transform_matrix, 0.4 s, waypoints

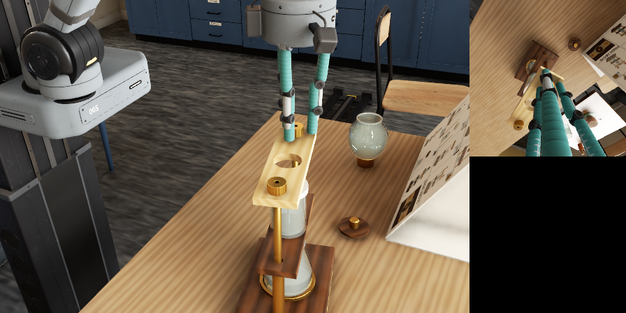R 581 -23 279, 0 -1 -100, 5 100 -1, 33. Camera 835 -647 638, -43 74 -52, 88 48 -6
matrix: -0.999 0.052 -0.003 0.581 0.052 0.999 -0.013 -0.023 0.002 -0.013 -1.000 0.279; gripper: 0.033

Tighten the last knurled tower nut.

matrix: -0.850 -0.526 0.000 0.581 -0.526 0.850 -0.013 -0.024 0.007 -0.011 -1.000 0.278
